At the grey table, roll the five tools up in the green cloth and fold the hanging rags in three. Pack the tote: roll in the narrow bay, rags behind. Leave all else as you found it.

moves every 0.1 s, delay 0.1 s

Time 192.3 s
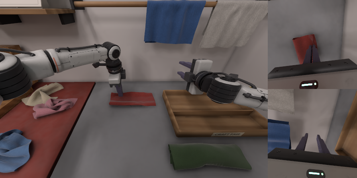C537 R557557378496521598500598479041e622540270 L479596371506598520500480598004e424524301

L503478499513500500500
L504475499516500499519
L506475499517500499500
L507476500517500499505
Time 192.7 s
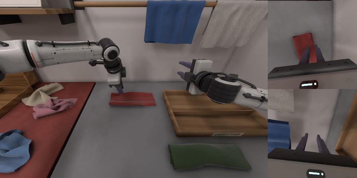C537 R557557378496521598500598479041e622540270 L480585370507591542500458591023e416516298

L508478501517500500500e492482491
L510479502517500500505e498483493
L512480503517500499500
L513482503518501499503
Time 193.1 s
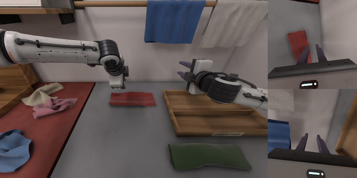C537 R557557378496521598500598479041e622540270 L484577371507579562499438579033e414511295

L513482504518501499500
L514482504517501499503
R500500500 L515482504517501500500
L515482504518501500500
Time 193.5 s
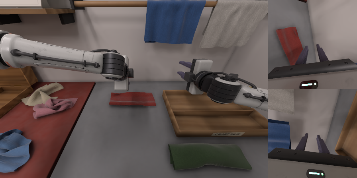C537 R557557378496521598500598479041e622540270 L490569372509559580499420560039e415508295

R501497500503500500500 L515482504518500499500e514500504
R502493500507500500500 L514482504518500500500
R504490500510499500500e504504494 L514482504518500500500
R504487501513499500500e504505494 L513483503517500500500
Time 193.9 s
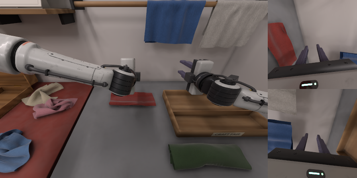C537 R557555378496514599500599486041e622541269 L497561374510535593500407536039e421509296

R504486501514500501500 L513482503517500500500
R503486501514500501500 L514481503518500500500
R503485501513499500500 L514483502518500500500
R503484501513499500500 L514483502518500500500e523507505
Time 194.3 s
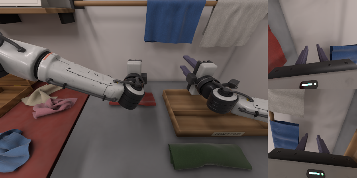C537 R559548379495494600499600506041e623544268 L503553375510510599500400510039e428512299

R503484501514500500500 L513482503518500500500
R501485501514500500500 L513482503518500500500
R501485502514500500500 L511481503518500500500
R502483503514500500500 L510479504518500500500
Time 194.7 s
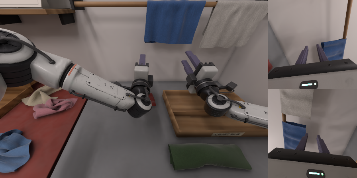C537 R560542379494473596499596527041e622548268 L508545376510482598500402482039e438516301

R501483504514500500500 L509477506517500500500
R500483505514500500500 L507477507517500500500
R500485506512500500500 L506477507516500500500e508515502
R501487506510500500500 L505479508514500501500e504518503
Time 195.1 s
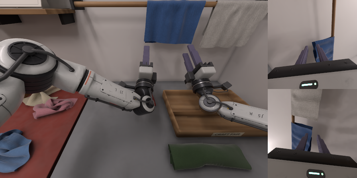C537 R560534381494452588499588548041e618553272 L512534380509455589499411455039e446523302

R500489504508500500500 L503483507510500501500e502512502
R500492503506500500500 L502487505507500500500e501508501
L500493503504500500500e500506501
R500499501501500500500
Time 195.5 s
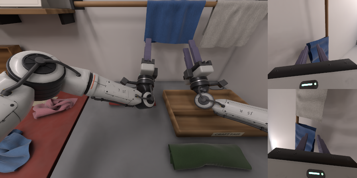C537 R560530383494444583499583556041e616554274 L513528382510445583500417444039e447527302

hold
hold
R501500502 L501500502
R501499503500501500500 L501499503501500500500
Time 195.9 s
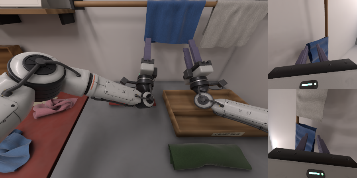C537 R560530383494444583499583556041e616554275 L513528382510445583500417444039e446527302

R500498505501501500500 L501498505
R500497506 L500497507501501500500
R500496507 L501496507501501500500
R500495506 L500495506
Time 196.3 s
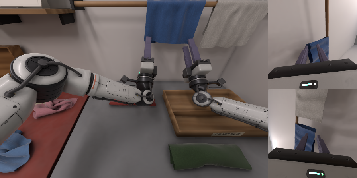C537 R561529385495443582500582557041e615554276 L513527385510443582500418443039e447528302

R500494504501500500500 L501495504
R500493503 L500493504
R500493504 L500493504
R500493504 L500493504
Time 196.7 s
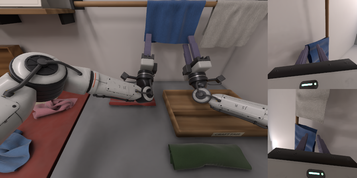C537 R561527387495442582500582558041e614554277 L514524387510443582500418443039e447527302

R500495504 L500495504
R500496504 L499496504
R500497503 L500497504
R500498502 L500498503
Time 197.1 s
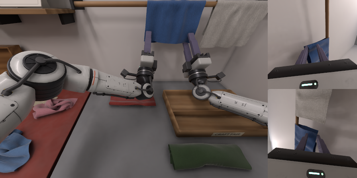C537 R561524389495443582500582558041e613553278 L514522389510443582500418443039e447526302

hold
R500500501500500500497 L500500500
R500500500500500500509
hold
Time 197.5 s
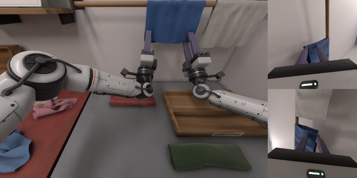C537 R561524390495443582500582558039e613553278 L514522389510443582500418443039e447526302

hold
hold
hold
hold
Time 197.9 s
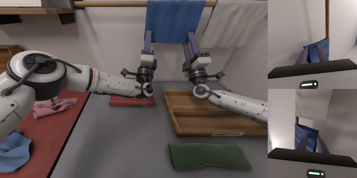C537 R561524390495443582500582558040e613553278 L514522389510443582500418443039e447526302

hold
hold
hold
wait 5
R500501502499500499493 L500501502501500500493
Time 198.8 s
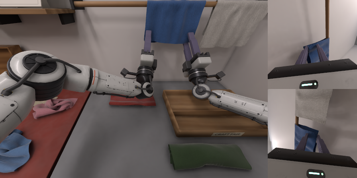C537 R561524390495443582500582558040e613553278 L514522389510443582500418443039e447526302

R499502503 L500503503501499500500
R500503503500500500500 L500504504
R500504503 L500504503
R500503504500500500493 L500503503
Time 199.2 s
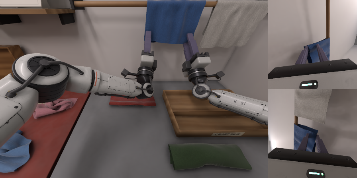C537 R561525391494443582500582557033e613553279 L513523390510442581500419442038e449528302

R499503503e498498503 L500503503500500500493
R499504503500500500493 L500504503
R500503503 L500504503500500500493
R500503502500500500493
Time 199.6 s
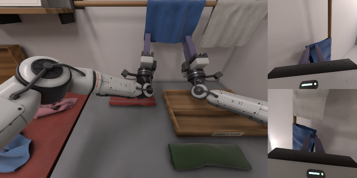C537 R560526392494443582500582557019e612553280 L513524392509442581500419442017e449530302

L500501500500500500493
R500500500500500500496 L500500500
L500500500499500500496
R500500500500500500497
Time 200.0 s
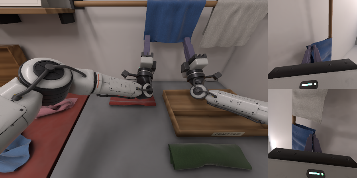C537 R560527392494443582500582557005e611553280 L513524392509442581500419442011e449530302

L500500500500500500497
hold
L500500500
hold
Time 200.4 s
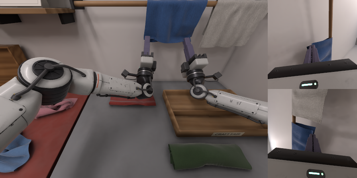C537 R560527392494443582500582557002e611553280 L513524392509443581500418442002e449530302

R500500500500500500504
L500500500500500500504
hold
hold
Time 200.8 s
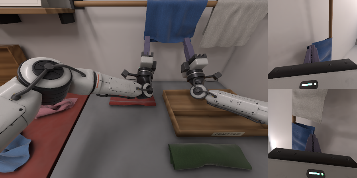C537 R560527392494443582500582557002e611553280 L513524392509443581500418442002e449530302

hold
hold
hold
hold
R500499493498499500500 L500500494498500500500
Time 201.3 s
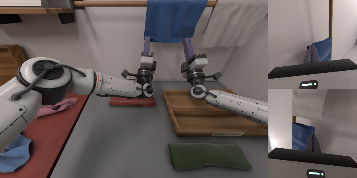C537 R560527392494443582500582557002e611553280 L513524392509443581500418442002e449530302

R500498486495498500500 L500500486495500500500
R501496479492498499500 L499499479492500500500
R500496475490498499500 L498499475490499500500
R499495474489499499500 L498499473489499500500
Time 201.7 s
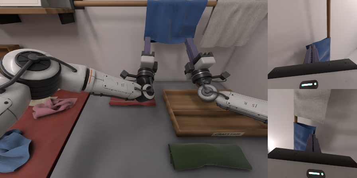C537 R561526386492451587500587549002e617551275 L513525385510451586501413450002e445525302

R498494474488499499500 L498499474488499499500
R497494476487499500500e515481481 L497498477487499499500e488481496
R497494478487500500500e511481484 L497497479486500500500
R497494481487500500500e510481486 L497495481486500500500
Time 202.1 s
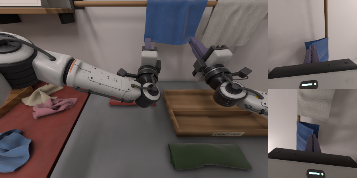C537 R560523374491468594500595532002e624544265 L512524374509468594500405468002e438518301

R497494482486500500500e507483489 L496494483487499500500
R496494483486500500500e505484491 L496494483487500500500e495492496
R495494484486500500500 L495491483486500500500e487485494
R494495484486500500500 L493492484486500500500e488483492
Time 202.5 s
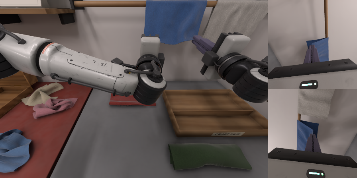C537 R558520366491488599500599512002e627536260 L511521366508488599501401488002e433511299

R493494483486500500500 L493492484487500500500e489484492
R493494483486500500500 L493493483487500500500
R492494483486500500500 L493493482486500500500
R491493482486500501500 L491493482486499500500
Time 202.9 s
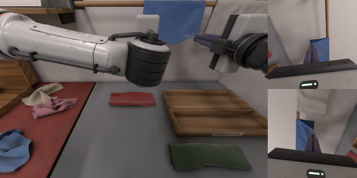C537 R555517359491508599500600492002e627529259 L508518358509509599501400509002e428504296

R490493482486500501500 L490492482487499500500
R488493482486500500500 L488493483486500500500
R486494482486500500500 L486493482486500500500
R483495481486500500500 L482495482487500500500
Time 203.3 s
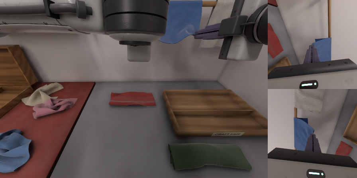C537 R550514350490528595500596472002e624521262 L503514350508529595501404529002e423500293

R480497481487500500500 L480496482488500500500
R476497484489500500500 L477497484490499500500
R475498486491500500500 L475498486491499500500
R474499487492500500500e479478513 L473499488492500500500
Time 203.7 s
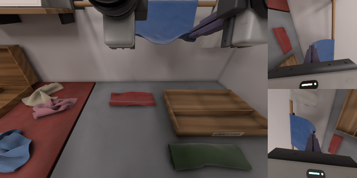C537 R541512343490545589500589455002e617511269 L494513342508545589500411545002e416498289

R473500489493500500500 L473500489493500500500
R473500490494500500500 L473500490494499500500e477501490
R472500491494500500500 L473501492494499500500
R472501492494500500500 L472501492494500500500
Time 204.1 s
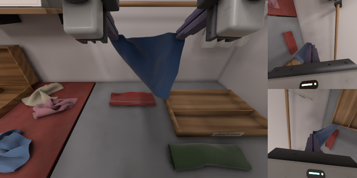C537 R529513338491554584500584446002e607502275 L482513338508553584500416554002e406499285

R472502493495500500500 L472502493494500500500
R475502494496500500500 L475503494496500500500
R478503495497500500500 L479503496497500500500
R483503497498499500500 L483503497497500500500
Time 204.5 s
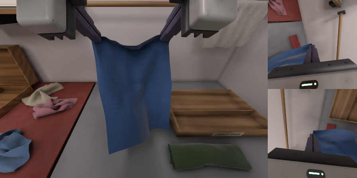C537 R518513335491560579500580440002e596497280 L470514335509559580500420559002e396502281

R488502498 L488502498
R494501499 L494501499
hold
hold
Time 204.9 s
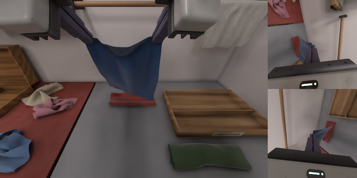C537 R513514334490561579501579439002e591495282 L466514334509561579500421561002e391504279

hold
hold
hold
B492500500
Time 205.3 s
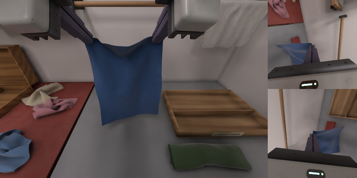C537 R513514334490561579501579439002e591495282 L466514334509561579500421561002e391504279

B477500500
B462500500
R500498496500500500500 B453500500
B451500500
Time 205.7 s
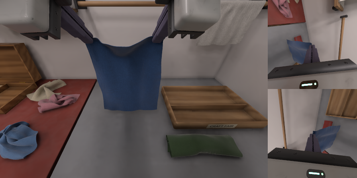C537 R513514334490561578501579439002e591495285 L466514334509561579500421561002e391504282

B456500500
B467500500
B484500500
hold
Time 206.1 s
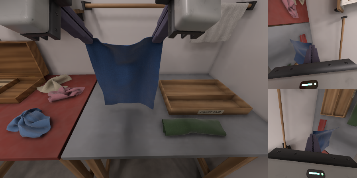C536 R513514334490561579501579439002e591495284 L466514334509560579500421561002e391504281

hold
hold
hold
hold
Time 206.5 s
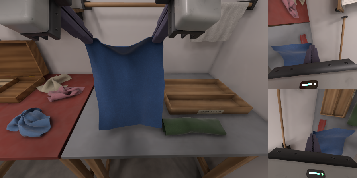C537 R513514334490561578501579438002e591495282 L466514334509561579500421561002e391504279

hold
hold
hold
hold
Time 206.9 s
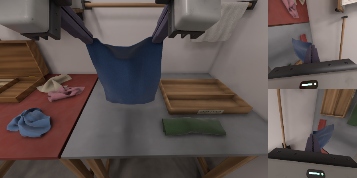C537 R513514334490561578501579438002e591495282 L466514334509561579500421561002e391504279

hold
hold
hold
hold
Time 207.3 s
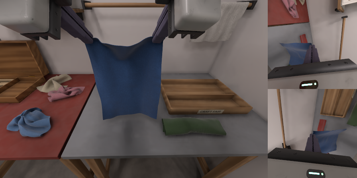C537 R513514334490561578501579438002e591495282 L466514334509561579500421561002e391504279

hold
hold
hold
hold
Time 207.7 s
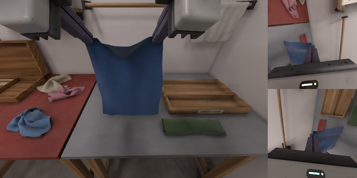C537 R513514334490561578501579438002e591495282 L466514334509561579500421561002e391504279

hold
hold
hold
hold
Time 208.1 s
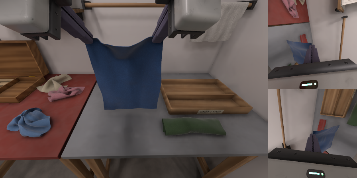C537 R513514334490561578501579438002e591495282 L466514334509561579500421561002e391504279

hold
hold
hold
hold
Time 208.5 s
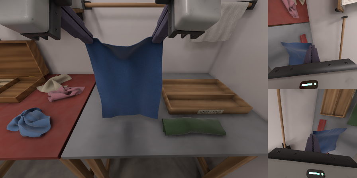C537 R513514334490561578501579438002e591495282 L466514334509561579500421561002e391504279

hold
hold
hold
hold
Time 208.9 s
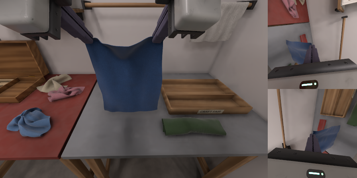C537 R513514334490561578501579438002e591495282 L466514334509561579500421561002e391504279

hold
hold
hold
hold
